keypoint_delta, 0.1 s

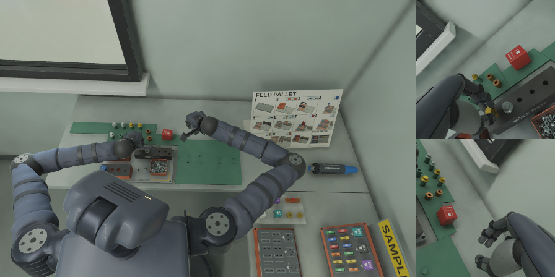R -26 915 644, -1 99 15, -50 -14 85, 19, tips 15 30 124, 23 64 125, 6 64 126, -10 40 66, -22 39 60. L -267 985 585, -4 100 7, -1 7 -100, 7, tips 15 -36 125, 24 -57 125, 6 -59 126, -10 -43 56, -22 -42 51. Camera 1062, 4 84 55, 100 -5 0

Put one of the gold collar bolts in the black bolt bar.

R500500500498499504502501496t500500500i500499500m500501500r500500500l500500500 L499505499501500508500501494t501489496i499504499m499510495r500500500l500500500
